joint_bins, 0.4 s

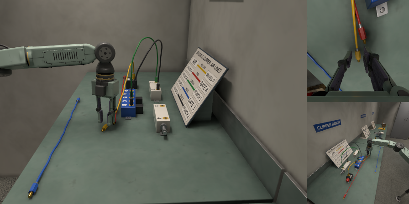R joints 48 111 -101 57 -71 95 -62, 831 -228 39, -3 -8 -100, 94 -34 0, 30. Torso joints 568. Base. Camera 934 -1074 452, 8 92 -38, 100 -8 2

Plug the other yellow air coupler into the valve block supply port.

130 124 126 133 126 124 131 65 128 128 128 128
